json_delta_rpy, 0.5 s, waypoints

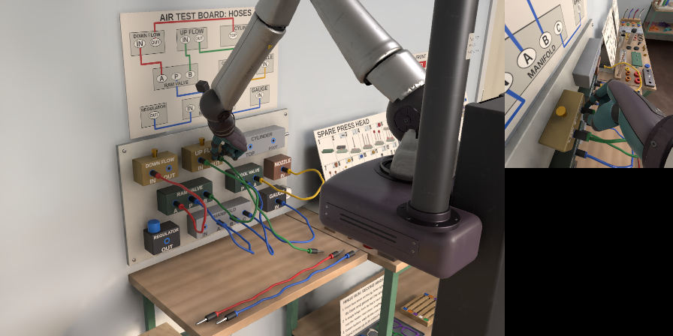R 641 2 1152, 58 8 -81, -5 -99 -14, 1, tips 11 36 123, 17 59 126, 6 45 63, -10 43 56, -22 42 51. Base. Camera -405 790 1604, 71 -61 -35, -66 -75 0

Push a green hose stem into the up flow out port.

{"arm": {"position": {"x": -7.8, "y": 1.1, "z": 11.5}, "rotation": {"roll": 0.0, "pitch": -0.3, "yaw": 0.5}, "grip": 0.11, "thumb": {"thumb_x": 3.2, "thumb_y": -7.8, "thumb_z": 0.4}, "index": {"index_x": -2.0, "index_y": 6.2, "index_z": -0.9}, "middle": {"middle_x": 0.0, "middle_y": -2.5, "middle_z": 5.1}, "ring": {"ring_x": 0.0, "ring_y": -1.5, "ring_z": 3.6}, "little": {"little_x": 1.0, "little_y": -2.0, "little_z": 4.1}}, "base": {"forward": 0.2, "left": 0.0, "turn_left": 0.0}}
